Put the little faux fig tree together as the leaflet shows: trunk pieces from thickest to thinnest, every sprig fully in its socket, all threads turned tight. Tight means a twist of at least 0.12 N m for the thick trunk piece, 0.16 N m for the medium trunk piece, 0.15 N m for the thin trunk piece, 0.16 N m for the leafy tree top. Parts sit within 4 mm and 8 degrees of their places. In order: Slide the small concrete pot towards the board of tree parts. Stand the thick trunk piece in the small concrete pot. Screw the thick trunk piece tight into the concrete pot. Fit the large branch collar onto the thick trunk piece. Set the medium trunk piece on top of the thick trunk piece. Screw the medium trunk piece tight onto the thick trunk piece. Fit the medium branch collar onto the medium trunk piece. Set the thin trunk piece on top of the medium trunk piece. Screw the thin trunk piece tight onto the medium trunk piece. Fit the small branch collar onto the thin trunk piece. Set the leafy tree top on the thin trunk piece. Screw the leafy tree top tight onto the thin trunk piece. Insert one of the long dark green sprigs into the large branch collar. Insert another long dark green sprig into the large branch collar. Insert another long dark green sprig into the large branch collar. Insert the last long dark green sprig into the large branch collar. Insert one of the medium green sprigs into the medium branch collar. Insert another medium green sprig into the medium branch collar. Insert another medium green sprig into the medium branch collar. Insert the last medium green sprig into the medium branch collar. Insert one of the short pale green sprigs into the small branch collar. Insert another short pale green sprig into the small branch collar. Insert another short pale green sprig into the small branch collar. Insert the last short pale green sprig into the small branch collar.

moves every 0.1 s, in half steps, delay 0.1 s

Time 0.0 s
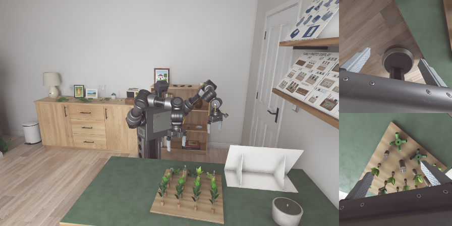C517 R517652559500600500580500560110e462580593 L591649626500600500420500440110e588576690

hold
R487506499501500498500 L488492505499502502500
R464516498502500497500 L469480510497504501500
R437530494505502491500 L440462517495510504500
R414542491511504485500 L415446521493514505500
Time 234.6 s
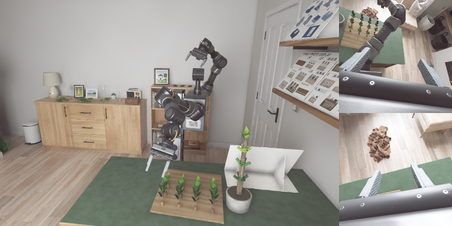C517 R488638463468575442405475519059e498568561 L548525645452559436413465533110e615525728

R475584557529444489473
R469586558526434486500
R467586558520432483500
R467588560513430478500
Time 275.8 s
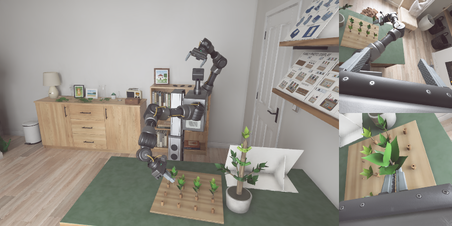C517 R514669498573568496479516404005e480597567 L547525645452559435412465533110e615525728

R584440432520538497500
R589440437522538497500
R591440445522538499500
R595436450524536498500
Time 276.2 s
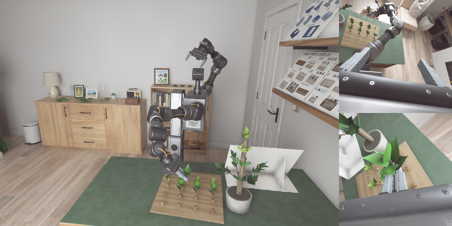C517 R531657484572568486455531416005e485597560 L547525645452559435412465533110e615525728

R599436460526536498500
R602438468528536498500
R602438478528534498500
R603438488530532495500e557486461
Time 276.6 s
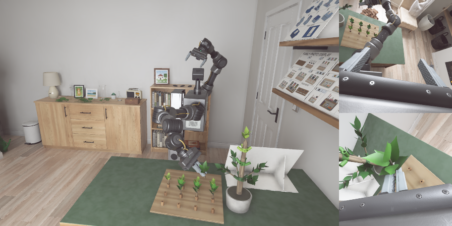C517 R551644475568571481436545438005e494594553 L547525645452559435412465533110e615525728

R607440497532532495500e557490463
R608446505533532493500
R604458516531530493500
R595470523529526491500
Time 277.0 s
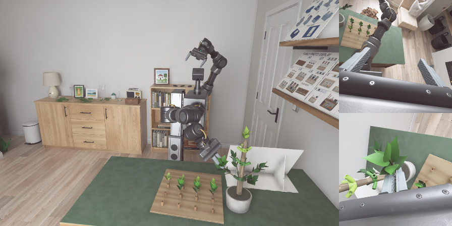C517 R573631474566573482426558466005e506591545 L547525645452559435412465533110e615525728

R571488527521520493500
R547504527513514494500
R523506519507506495500
hold
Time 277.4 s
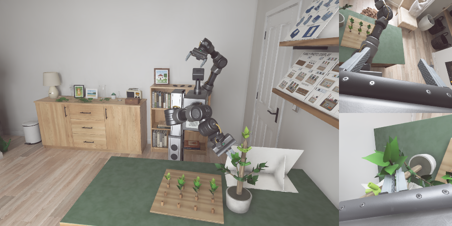C517 R588628479567573483425565487005e511594542 L548525645452559436412465533110e615525728

R500500500
hold
hold
R503504506
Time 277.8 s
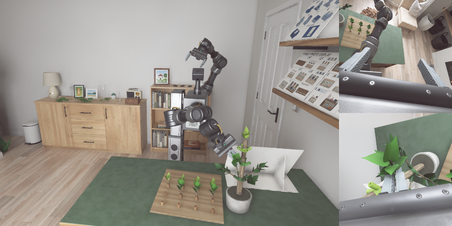C517 R589629479567572484426566488005e511595542 L547525645452559435412465533110e615525728

R506508511
R508512513
R510514513
R513516516
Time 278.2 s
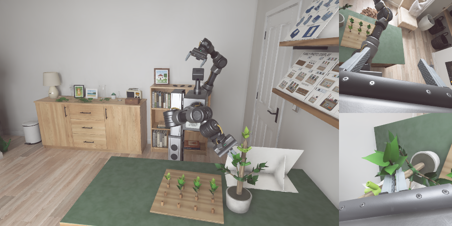C517 R590630481567572484426566488005e510596542 L547525645452559436412465533110e615525728

R515518520
R515520518
R512516514
hold
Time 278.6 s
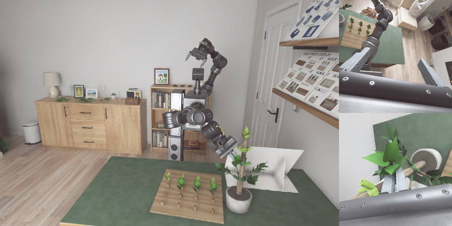C517 R593634484567572484426566488005e508598542 L547525645452559436412465533110e615525728

hold
hold
hold
R502504502500500502515
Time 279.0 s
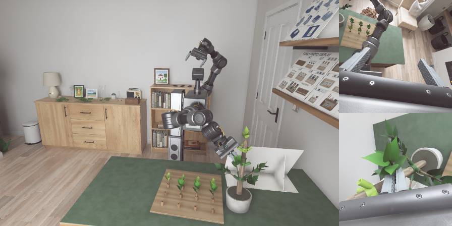C517 R594635485568572483426567488005e507599543 L547525645452559435412465533110e615525728

hold
hold
hold
R492490503
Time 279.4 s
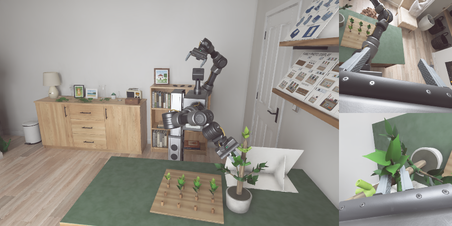C517 R594636485567572484426566488020e508599543 L548525645452559436412465533110e615525728

R479476505
R463462510498498500506
R452456514498496500500
R436456520494488501500
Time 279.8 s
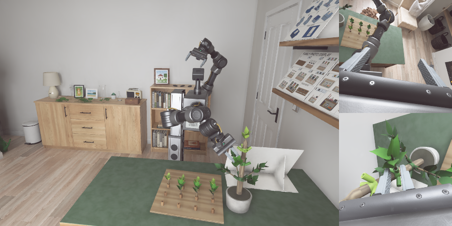C517 R589630487567572483426566487026e505597544 L548525645452559436412465533110e615525728

R416462530492480501500e449460547
R398480536488470502500
R389506540484464503500
R387530538484460503500
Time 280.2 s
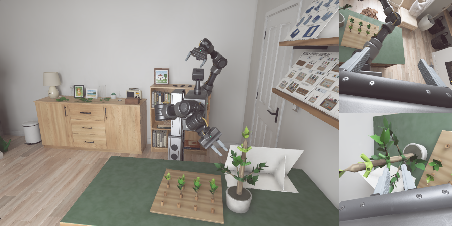C517 R571625493568572489428563471026e496590553 L547525645452559436413465533110e615525728

R390550534484462503500
R393562527482462503500
R397570525480462501500e472504529
R398574520478464501500e479506522
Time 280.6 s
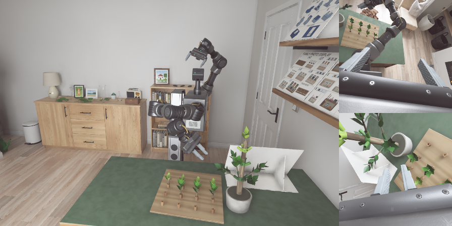C517 R549635499569572499439557445026e486588563 L547525645452559436412465533110e615525728

R402576518476466502500e484504517
R403582513474466502500
R407584513472466500500
R411590512470464501500
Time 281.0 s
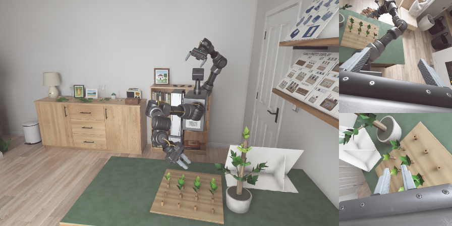C517 R528651502569572503455546423026e482589567 L547525645452559435412465533110e615525728

R417594511467464499500
R427600510463462498500
R441608511459460494500
R466608514458460492500
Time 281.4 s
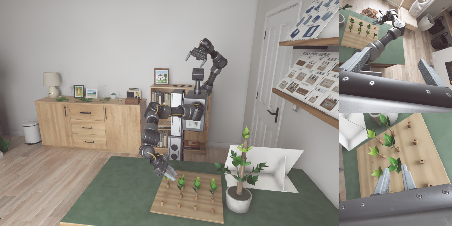C517 R512671505569572504479525405026e481594566 L547525645452559435412465533110e615525728

R500598514465466493500
R524576512473474496500
R538550508481484497500
R531526505490492500500
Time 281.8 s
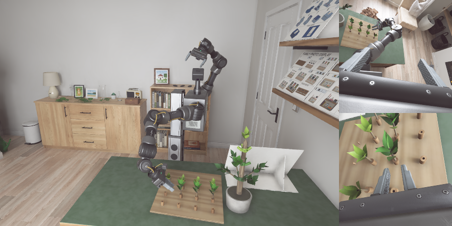C517 R512690507572569503502503400026e480606565 L547525645452559436412465533110e615525728

R515510504
hold
R500498500
hold
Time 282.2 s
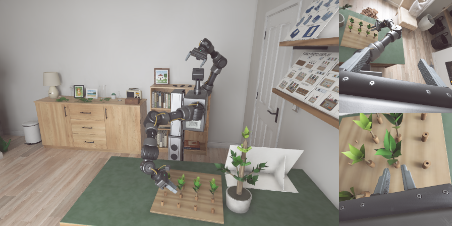C517 R516692508572569503504500400026e479608566 L547525645452559435412465533110e615525728

R504500499
R518508499
R533514501
R536516500
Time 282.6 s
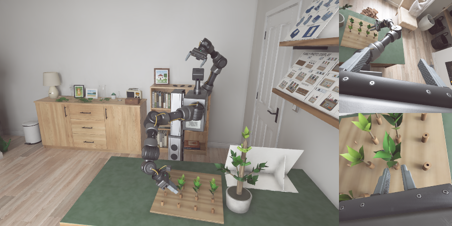C517 R518693508572569503504500400026e479608566 L547525645452559435412465533110e615525728

R530514499
R520510501
hold
R502500502
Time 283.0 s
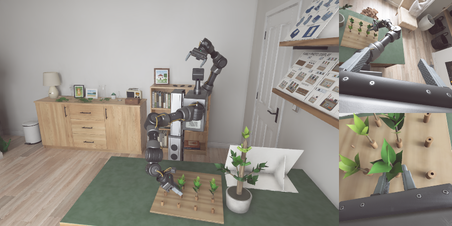C517 R523695507572569503504500400026e480611565 L547525645452559436412465533110e615525728

hold
R500500500500498500474
R500500500
R500500500500500500500
hold
